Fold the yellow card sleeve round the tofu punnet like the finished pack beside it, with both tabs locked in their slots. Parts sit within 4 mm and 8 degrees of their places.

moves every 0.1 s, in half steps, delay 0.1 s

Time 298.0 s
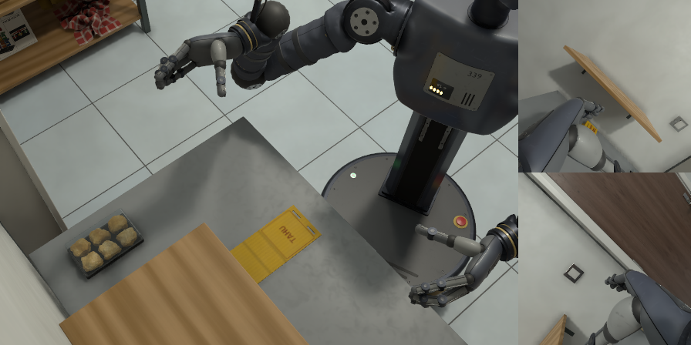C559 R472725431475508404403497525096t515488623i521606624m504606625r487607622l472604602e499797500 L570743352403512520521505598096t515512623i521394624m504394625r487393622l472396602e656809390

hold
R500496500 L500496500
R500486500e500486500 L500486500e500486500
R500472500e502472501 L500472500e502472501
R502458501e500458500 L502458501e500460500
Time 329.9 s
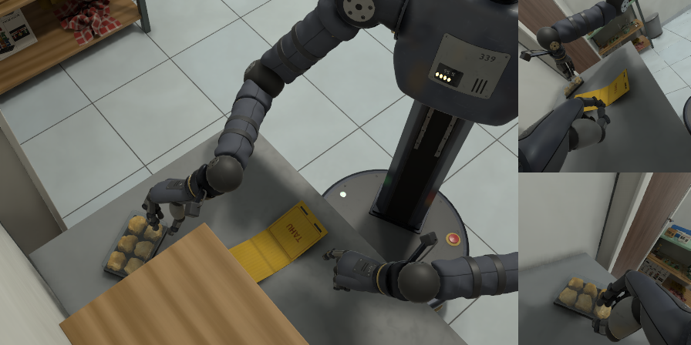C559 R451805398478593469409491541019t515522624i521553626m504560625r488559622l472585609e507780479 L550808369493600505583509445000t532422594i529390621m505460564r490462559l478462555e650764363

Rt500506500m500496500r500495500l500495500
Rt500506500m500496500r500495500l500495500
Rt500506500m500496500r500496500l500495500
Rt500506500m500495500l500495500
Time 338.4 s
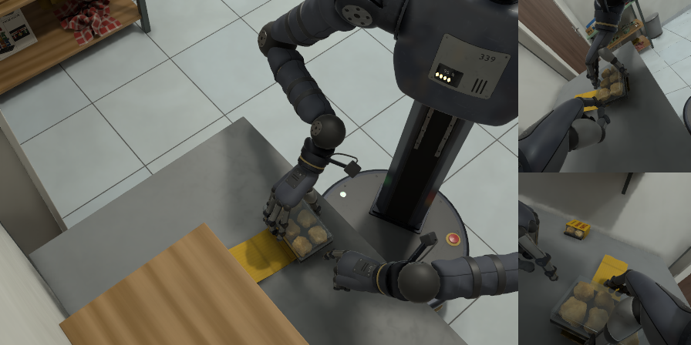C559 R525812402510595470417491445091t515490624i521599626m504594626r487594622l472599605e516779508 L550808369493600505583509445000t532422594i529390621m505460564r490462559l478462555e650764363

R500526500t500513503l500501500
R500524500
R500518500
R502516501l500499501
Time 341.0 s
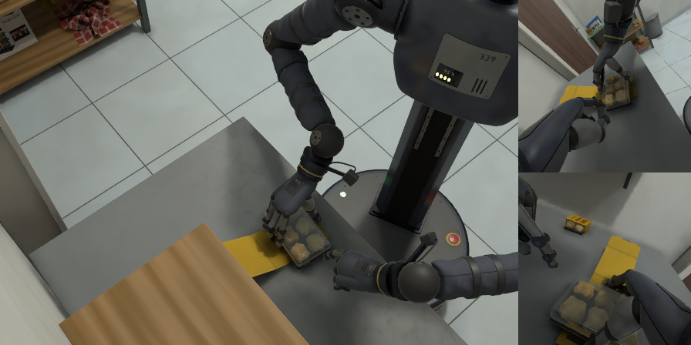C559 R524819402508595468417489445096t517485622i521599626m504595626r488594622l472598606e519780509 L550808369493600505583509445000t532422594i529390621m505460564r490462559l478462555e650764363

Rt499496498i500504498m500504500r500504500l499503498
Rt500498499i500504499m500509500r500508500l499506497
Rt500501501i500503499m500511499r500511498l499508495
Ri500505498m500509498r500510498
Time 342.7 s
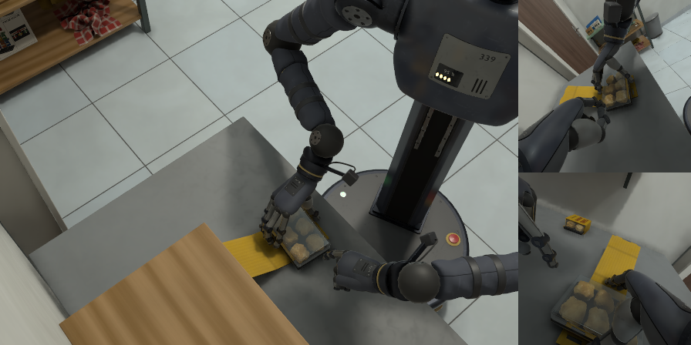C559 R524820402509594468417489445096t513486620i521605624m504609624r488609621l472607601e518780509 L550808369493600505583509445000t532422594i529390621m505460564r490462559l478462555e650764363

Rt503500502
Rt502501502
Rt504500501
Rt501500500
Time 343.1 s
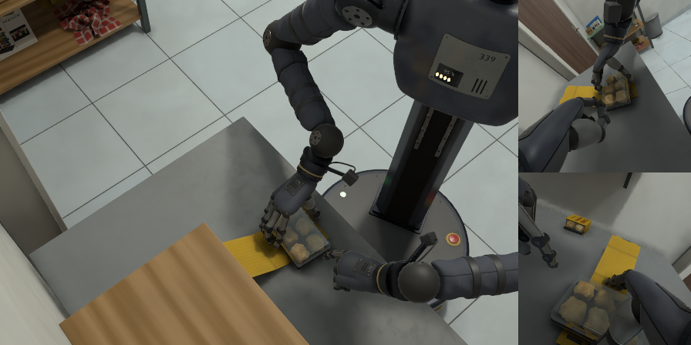C559 R524820402509594468417489445096t514485621i521605624m504609624r488609621l472607601e518780509 L550808369493600505583509445000t532422594i529390621m505460564r490462559l478462555e650764363

R500498500
R500482500501500498500
R500462500
R492444493501498503500
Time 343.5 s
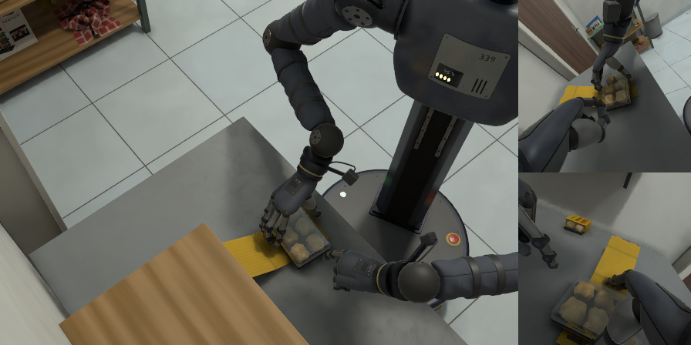C559 R524818402509595469417490445096t515485622i521605624m504609624r488609621l472607601e518780509 L550808369493600505583509445000t532422594i529390621m505460564r490462559l478462555e650764363

R480438482502496508500
R458444464504494514500
R439456444505494521500e456496435
R426462435506492526500
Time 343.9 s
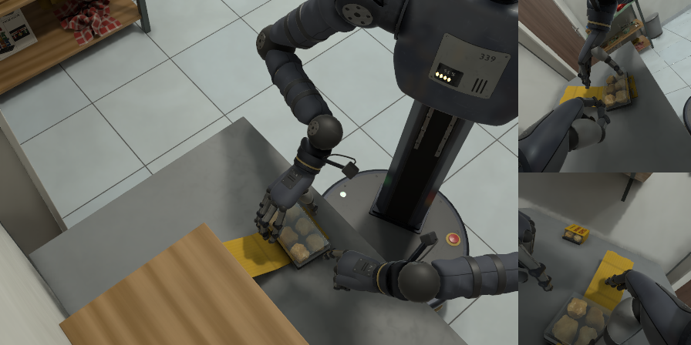C559 R520806398505595470419486443096t515485621i521605624m504609624r488609621l472607601e513779503 L550808369493600505583509445000t532422594i529390621m505460564r490462559l478462555e650764363

R424466434505490528500 L499500502
R424470434505490525500 L489504517500502500500
R424472434503492524500 L476510535500504500500
R423478433504492522500 L470520547500506500500
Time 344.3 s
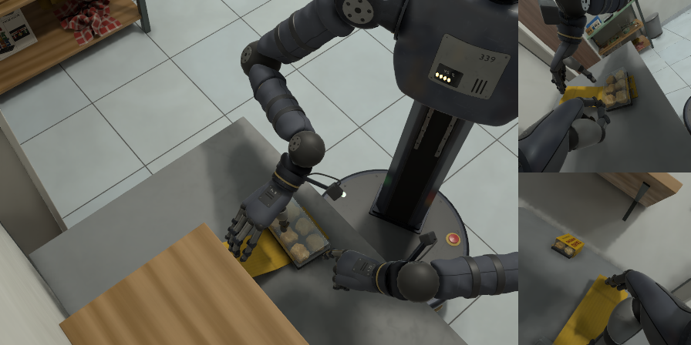C559 R503799384489596474427474437096t515485621i521605624m504609624r488609621l472607601e505777489 L550808370493600505582509444000t532422594i529390621m505460564r490462559l478462555e649764363

R423484433504492522500e472480446 L469526545500506500500
R421488432503492520500e474480447 L479530530
R421490432503494520500e480482448 L494530511
R426498435501494519500e486486449 L502526501
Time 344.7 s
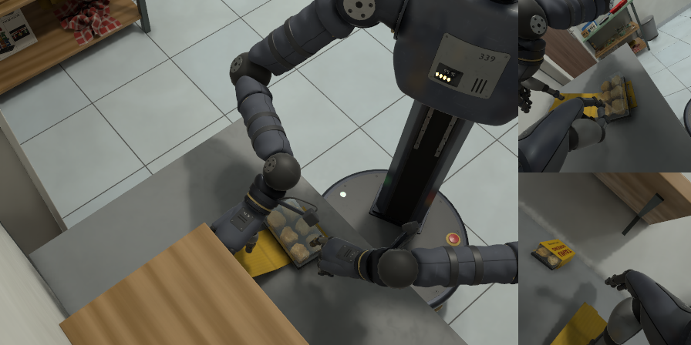C559 R486795370475594476436466432096t515485621i521605624m504609624r488609621l472607601e499774477 L544813379493600505580508441000t532422594i529390621m505460564r490462559l478462555e643767366

R435508440502494517500 L504516497
R459530462501496510500 L502512496
R486548488 L502512496
R518528512502500496500 Li500502501
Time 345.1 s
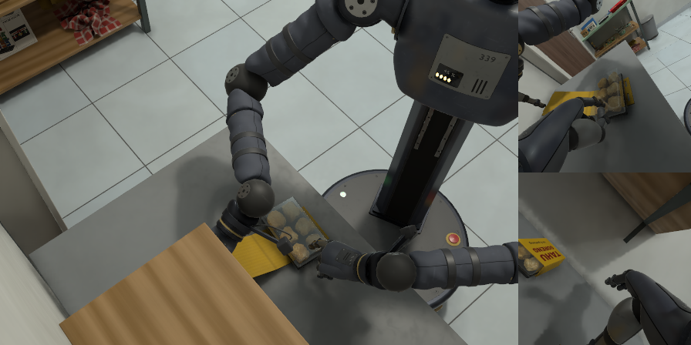C559 R472797358466591477442460428096t515485621i521606624m504609624r488609621l472607601e497771468 L544817378493600505580509441000t532422594i529388621m505460564r490462559l478462555e643769367

R538490527506502489500 L502508501i499503501
R549466536510506482500 L502508501i499504501
R555462541513508475500 Li498504502
R560468544515508472500t503493498 Li498504502
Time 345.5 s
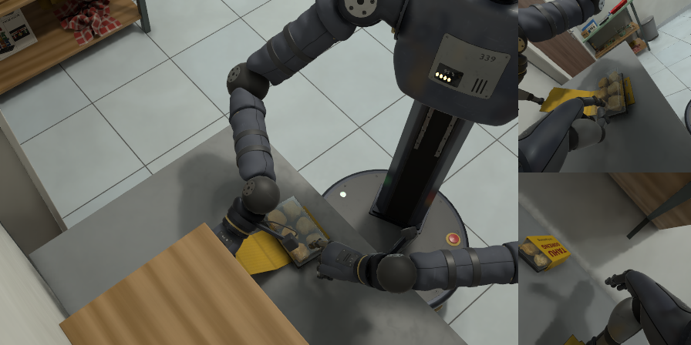C559 R478797363471594481439467428096t513490623i521606624m504609624r488609621l472607601e498772469 L544817378492599506580510441000t532422594i530388620m505460564r490462559l478462555e643769368

R562480545515508472500t504492498e496496498
R560494544517508473500t504493498 Li498505502
R553502540516506475500t503495499 Li498506502
R545508534518506476500 L501508498497500496500
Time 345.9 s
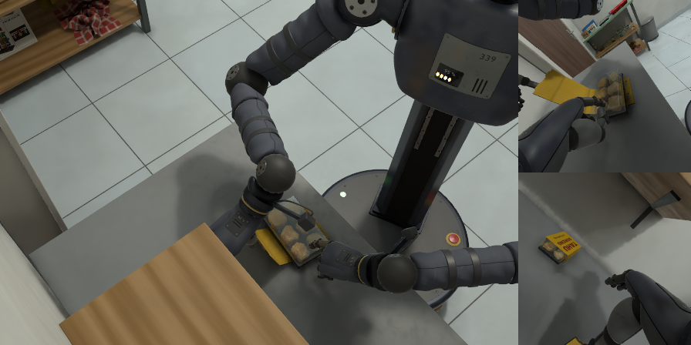C559 R491792372489599493430487430096t516484621i521606624m504609624r488609621l472607601e497772469 L544817378492599506580510441000t532422594i530388621m505460564r490462559l478462555e644769368

R539514528519506474500t501499500 Li498506502
R535518524519504474500
R532522522519502474500t500501500 Li498506502
R530526521519502474500
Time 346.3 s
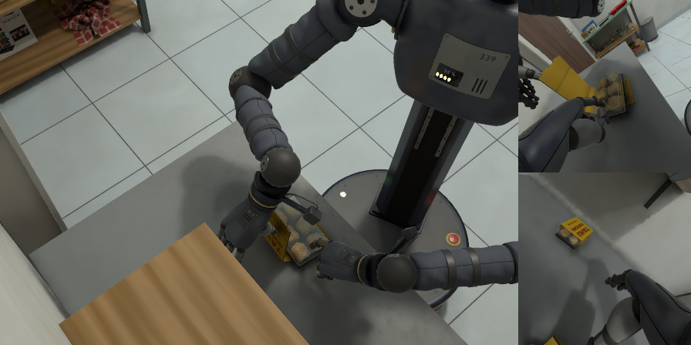C559 R500794379508600505427510432096t517483621i521606624m504609624r488609621l472607601e499773467 L544817379492599506580510441000t532422594i529389621m505460564r490462559l478462555e643769368

R526526519518502476500t499501500 Li497507503
R523524517514502478500
R517518511510502485500t499501500
R508510507507502492500t499502500
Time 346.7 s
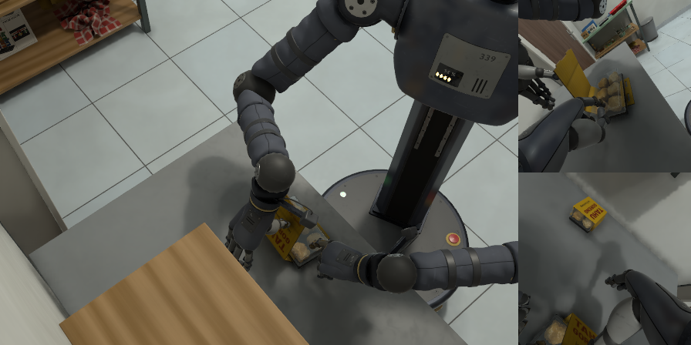C559 R507799384526595517430531435096t516484621i521606624m504609624r488609621l472607601e501775466 L544817379492599506580510441000t532422594i529389621m505460564r490462559l478462555e643769368

Rt498502500 Li497507502
R500502500
hold
Rt498502501 Li498506502
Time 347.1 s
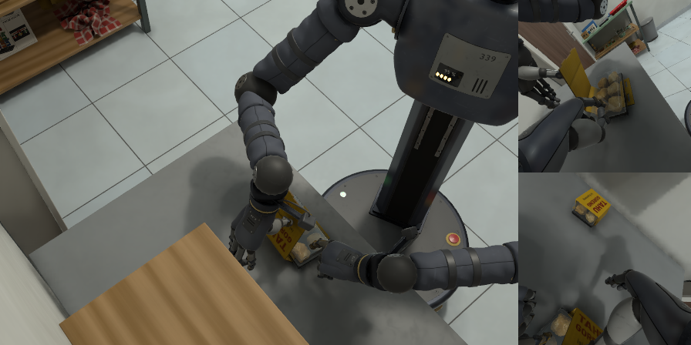C559 R508800385530593520431536437096t516485621i521606624m504609624r488609621l472607601e502776466 L544817379492599506580511441000t532422594i529390621m505460564r490462559l478462555e643769368

Rt498501500i500503498m500501499r500502499l500502499
R508512507t499496497i500510495m500506497r500506497l500504497
R521524516t499495496l500504497
R534536525t499495497l500504497
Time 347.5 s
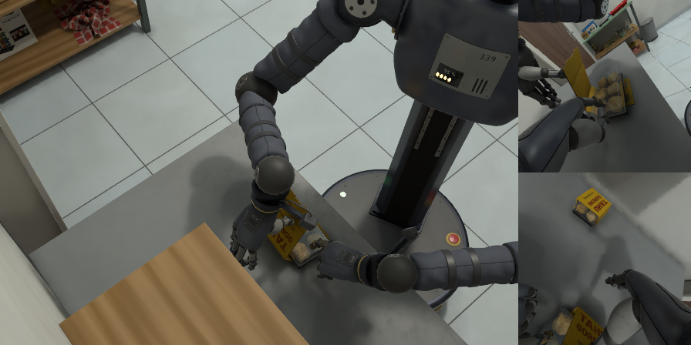C559 R510801386530593520431535437096t515482620i521609623m504612622r488613619l472608600e502776466 L544817379492599506580511441000t532422594i529390621m505460564r490462559l478462555e643769368

R543542530t499497498r500501499
R545544531
R545542531500500500500
R544532528501502498500t499500500
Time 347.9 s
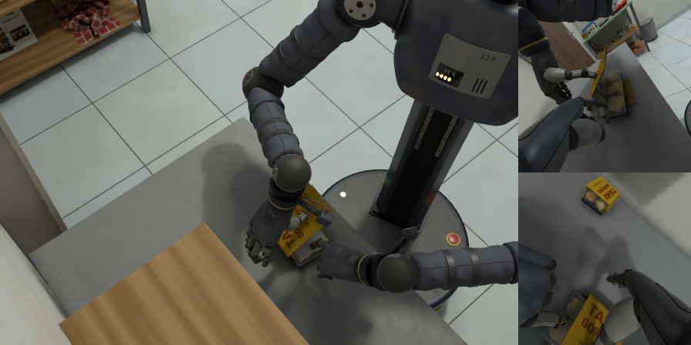C559 R518810392530593520431535437096t515478617i521612621m504614621r487615617l472610598e506780473 L544817379492599506580511441000t532422594i529390621m505460564r490462559l478462555e643769368

R540518526t503500500
R531508519499500502500t499501500
R520504513493500508500t502501500
R514504508492500511500t498502500
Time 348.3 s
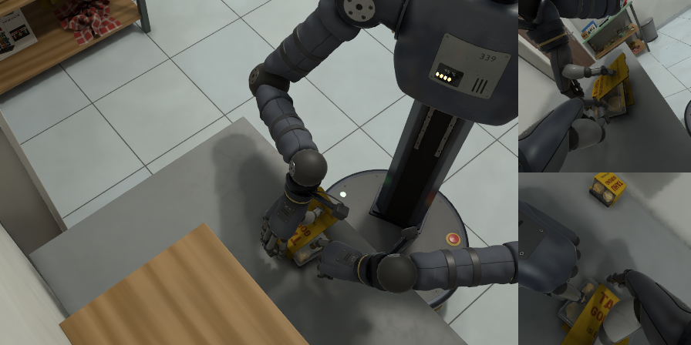C559 R526813397529594519430534438096t515478617i521612621m504615621r487615617l472610598e510782478 L544817379492599506580511441000t532422594i529390621m505460564r490462559l478462555e643769368

R511504508492500511500t502501501
R511504506492500514500t498502501
R511504506492500514500t502501501
R512504507492500511500t498501500
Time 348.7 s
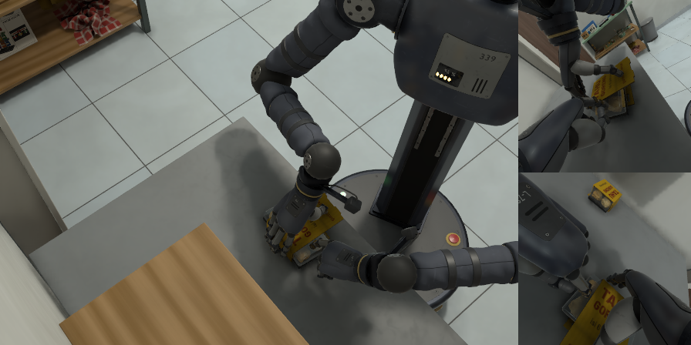C559 R528814399520597513427524436096t514481618i521612621m504615621r487615617l472610598e511783482 L544817379492599506580511441000t532422594i529390621m505460564r490462559l478462555e643769368

R510506507492500511500t498500500
R508510507491500513500
R505518503488500518500i501504497
R505522503486500522500t500499500i501504497
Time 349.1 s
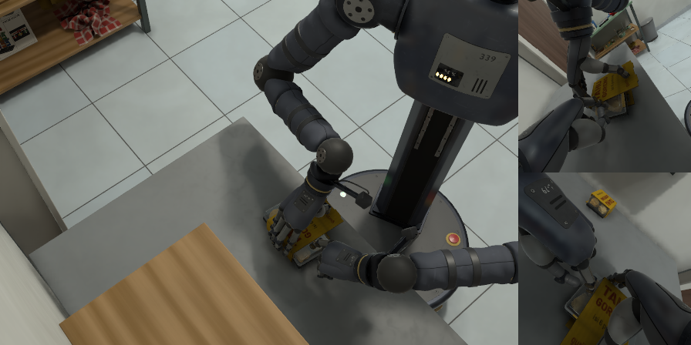C559 R530815400510599506425512435096t513481618i521614620m504615621r487615617l472610598e513784485 L544817379492599506580511441000t532422594i529390621m505460564r490462559l478462555e643769368

R505522503485500524500i501504496e505500521
R505520503488498523500i501503496
R504520502489498521500t502500501
R499518502488500518500i500498501
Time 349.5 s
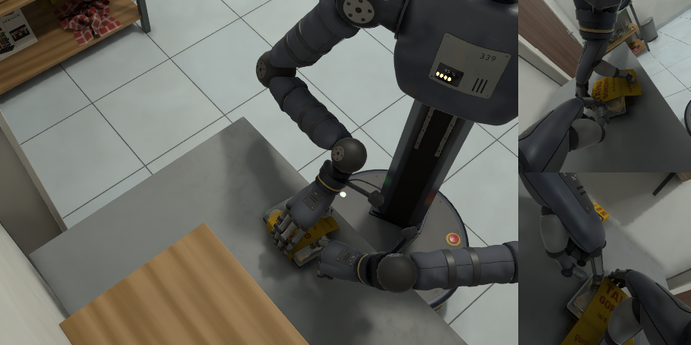C559 R531819400494600496425493434096t512479618i521617617m504615621r487615617l472610598e514784489 L544817379492599506580511441000t532422594i529390621m505460564r490462559l478462555e643769368

R499516502490500515500t503501501i500497503 Li497506503
hold
R496504498499500502500i500496502
R495500497501500498500t502503501i499495502 L500510496i498505502
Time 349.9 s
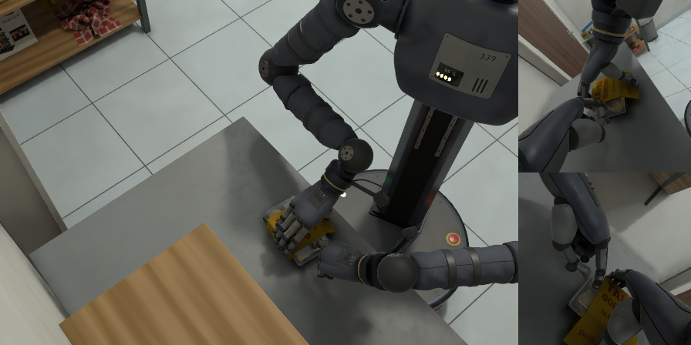C559 R531820400486599491426484434096t514478618i521617618m504615621r487615617l472610598e516784491 L544817379492599506580511441000t532422594i528390622m505460564r490462559l478462555e643769368

R495498497502500496500i499494502
R496498498 Li498504502
Rt501503502i500495502
R499500497t501504502i500495502
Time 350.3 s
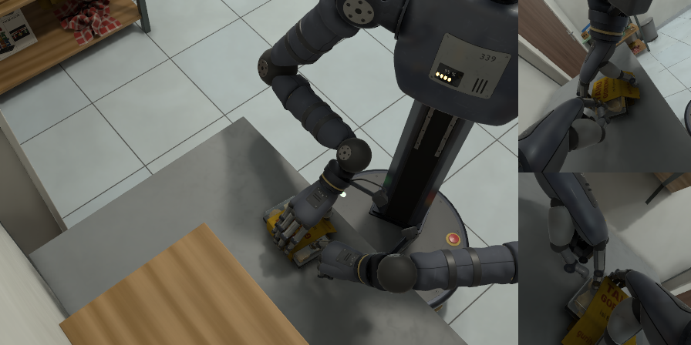C559 R530820400488599492426486434096t516478618i521615619m504615621r487615617l472610598e515784491 L544817379491599506580511441000t532422594i529389622m505460564r490462559l478462555e643769368

Li498506501
hold
R498502499t501503501i500499500m500504497r500504497l500504496
R498510499499502502500t502501499i500500499 Li497506501
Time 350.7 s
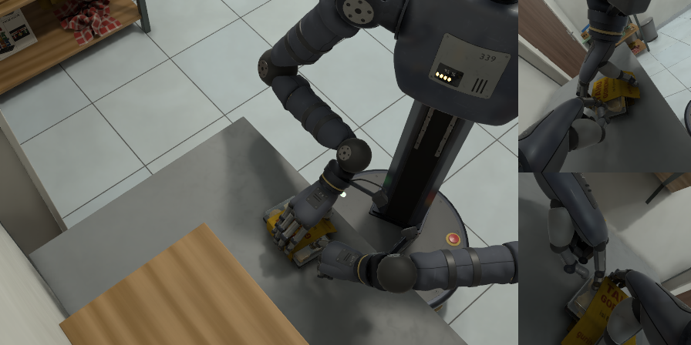C559 R530819400488599492426486434096t516478618i521615619m504615621r487615617l472610598e515784491 L544817379492599506580511441000t532422594i529390621m505460564r490462559l478462555e643769368

R500516500498502504500t499500498i500501499
R500516500497500505500t497500498
R500512500497500505500i499500500
R499510502498500504500t497500499 Li498506502
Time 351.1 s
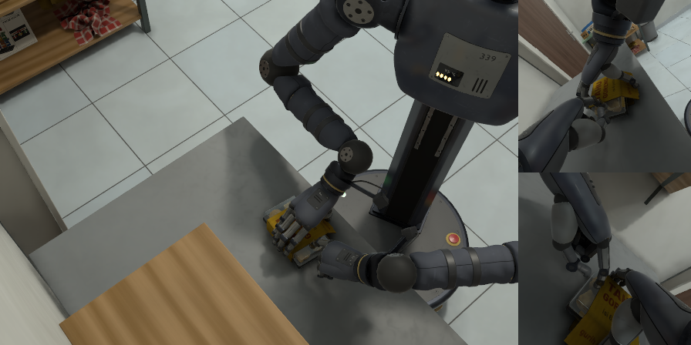C559 R531821400486599490426483435096t515477616i521617617m504618618r487619614l473612597e516785491 L544817379492599506580510441000t532422594i528390620m505460564r490462559l478462555e643769368

R499510502498500504500t500500499i500499500
Rt501499499 Li498506503
hold
Rt503499500 Li498507503
